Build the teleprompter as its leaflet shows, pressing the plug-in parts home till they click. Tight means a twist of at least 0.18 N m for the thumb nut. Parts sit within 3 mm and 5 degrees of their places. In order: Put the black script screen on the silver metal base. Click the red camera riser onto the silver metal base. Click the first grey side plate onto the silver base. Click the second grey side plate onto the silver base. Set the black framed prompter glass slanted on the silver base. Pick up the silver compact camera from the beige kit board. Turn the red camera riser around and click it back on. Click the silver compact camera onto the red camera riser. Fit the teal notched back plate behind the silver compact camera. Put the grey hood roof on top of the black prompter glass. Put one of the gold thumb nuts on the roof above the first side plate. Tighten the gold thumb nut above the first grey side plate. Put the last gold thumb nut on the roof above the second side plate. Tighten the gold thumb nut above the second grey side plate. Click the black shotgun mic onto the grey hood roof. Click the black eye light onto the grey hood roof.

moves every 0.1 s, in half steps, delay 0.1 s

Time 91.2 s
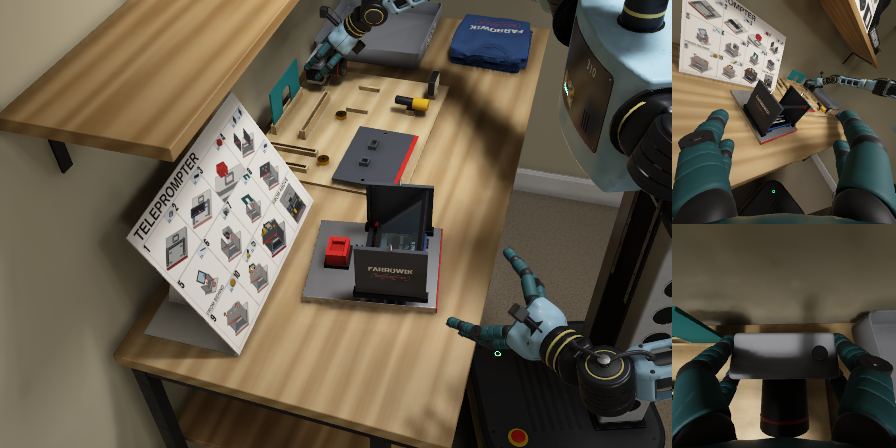C544 R477737644437574523533500594094t519445631i519556632m481555632r481445632e578663611 L545702414449520583566447553112t519566631i519434631m481434631r481566631e647670376

R502460450
R502476425500498500500
R502486408500496500500
R502488401
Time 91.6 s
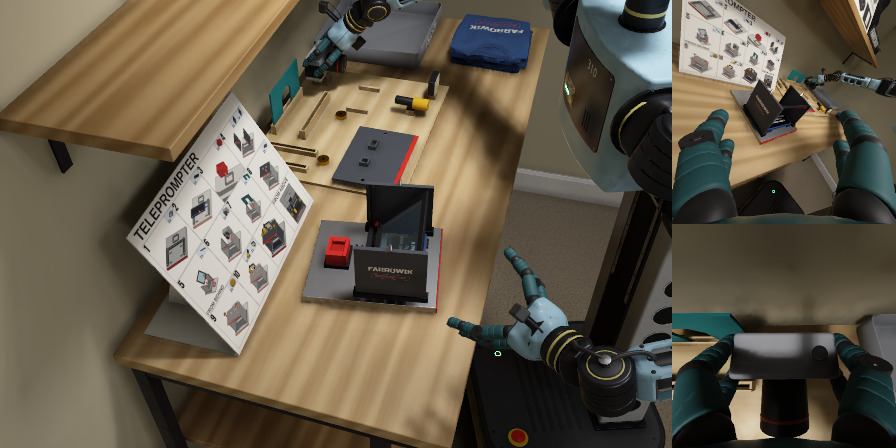C544 R477730637437574523533500594094t519446631i519556632m481555632r481445632e582660613 L545702413449520583566447553112t519566631i519434631m481434631r481566631e647670376

R503490396499496502500
R501490395499496502500
R501490395500496500500
R501490395500496500500
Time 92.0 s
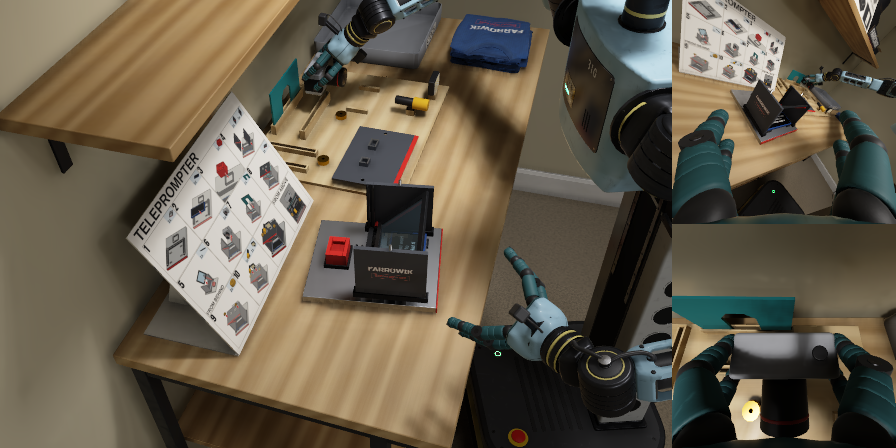C544 R477729617436574521531500595094t519446631i519556632m481555632r481445632e583660613 L545702413449520583566447553112t519566631i519434631m481434631r481566631e647670376

R501490395500496500500
R503492396498496499500e476502493
R503492396498496499500
R503492396500496500500
